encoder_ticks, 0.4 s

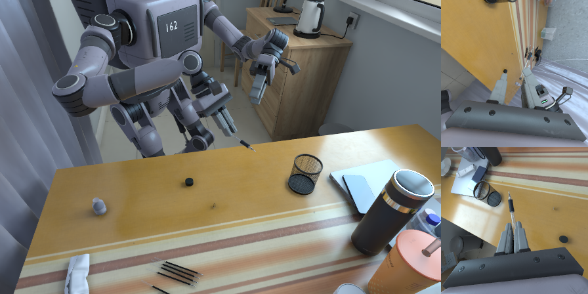R joints 71 57 -65 112 -125 77 71, 535 -274 179, 60 3 -80, -25 -94 -23, 8. L joints 61 -5 -38 68 -112 73 56, 537 -128 215, 12 -81 -57, 9 -57 82, 32. Torso joints 309. Camera 811 -779 624, -39 64 -66, 84 54 3
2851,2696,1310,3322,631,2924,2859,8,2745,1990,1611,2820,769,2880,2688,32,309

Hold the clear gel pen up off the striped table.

2883,2717,1334,3429,747,2875,2792,0,2747,1990,1611,2820,769,2881,2689,32,307
